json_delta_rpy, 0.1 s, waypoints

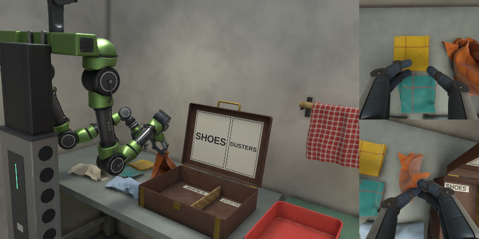R 519 -219 953, 44 -7 -89, 21 -96 18, 0, tips 0 -4 144, 12 4 147, -12 2 145. L 563 -26 923, 39 1 -92, -9 -100 -5, 30, tips 0 24 145, 12 -23 147, -12 -23 147. Base. Camera -781 -1230 1532, 80 56 -23, 58 -81 5

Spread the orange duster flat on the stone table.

{"right": {"position": {"x": -9.2, "y": -2.5, "z": 9.4}, "rotation": {"roll": 1.8, "pitch": -0.7, "yaw": -2.4}, "thumb": {"thumb_x": 0.0, "thumb_y": 10.5, "thumb_z": -4.9}, "index": {"index_x": 0.0, "index_y": -11.1, "index_z": -5.1}, "middle": {"middle_x": 0.0, "middle_y": -6.3, "middle_z": -2.6}}, "left": {"position": {"x": 0.1, "y": 0.0, "z": 0.0}, "rotation": {"roll": -0.2, "pitch": 0.1, "yaw": 0.1}, "thumb": {"thumb_x": 0.0, "thumb_y": 0.8, "thumb_z": 0.4}, "index": {"index_x": 0.0, "index_y": 0.2, "index_z": 0.0}, "middle": {"middle_x": 0.0, "middle_y": 0.1, "middle_z": 0.1}}, "base": {"forward": -0.1, "left": 0.4, "turn_left": 0.0}}
